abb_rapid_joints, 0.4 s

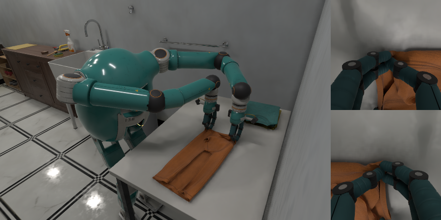R joints 109 -15 -64 47 69 -94 -14, 383 260 807, 1 -5 -100, -11 99 -5, 0, tips 0 -10 144, 12 -1 145, -12 1 145. L joints 87 70 -66 98 -93 81 -37, 527 258 808, 1 -4 -100, 10 -99 4, 0, tips 0 8 143, 12 0 145, -12 -2 147. Torso joints 405. Base. Camera 862 -471 1408, -64 59 -50, 70 71 -6
T_ROB_R: MoveAbsJ [108.9,-15.0,-64.5,47.0,69.3,-94.3,-14.1], vmax, fine, tool0;
T_ROB_R: g_MoveTo 0.0;
T_ROB_R: Set_thumb [0.0,-10.1,143.7];
T_ROB_R: Set_index [11.5,-0.8,145.3];
T_ROB_R: Set_middle [-11.5,0.7,145.0];
T_ROB_L: MoveAbsJ [86.8,70.2,-65.6,98.1,-93.0,81.1,-36.9], vmax, fine, tool0;
T_ROB_L: g_MoveTo 0.0;
T_ROB_L: Set_thumb [0.0,7.6,143.4];
T_ROB_L: Set_index [11.5,-0.2,145.0];
T_ROB_L: Set_middle [-11.5,-1.7,146.6];
Set_torso [404.7];
Set_base [0.0,0.0,0.0];

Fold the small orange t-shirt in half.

T_ROB_R: MoveAbsJ [107.5,-8.1,-62.5,59.0,70.4,-98.1,-10.2], vmax, fine, tool0;
T_ROB_R: Set_thumb [0.0,18.4,125.4];
T_ROB_R: Set_index [11.5,-23.7,130.1];
T_ROB_R: Set_middle [-11.5,-21.8,131.3];
T_ROB_L: MoveAbsJ [90.6,67.7,-65.4,98.3,-92.5,85.4,-33.4], vmax, fine, tool0;
T_ROB_L: g_MoveTo 0.4;
T_ROB_L: Set_thumb [0.0,-20.7,124.4];
T_ROB_L: Set_index [11.5,21.5,130.9];
T_ROB_L: Set_middle [-11.5,24.4,130.2];
Set_base [0.0,-0.1,0.0];
